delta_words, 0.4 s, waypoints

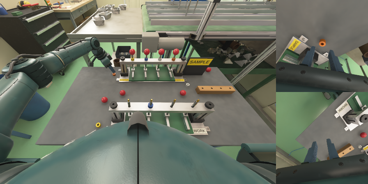R 458 245 134, 0 100 0, -87 0 48, 28. L -186 423 545, 29 94 17, -51 0 86, 40. Base. Head 0 52. Camera 477, 0 78 62, 100 0 0

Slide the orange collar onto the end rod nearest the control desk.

R right 0 tipaway 0 L down 2 away 2 tipaway 0 B500500500
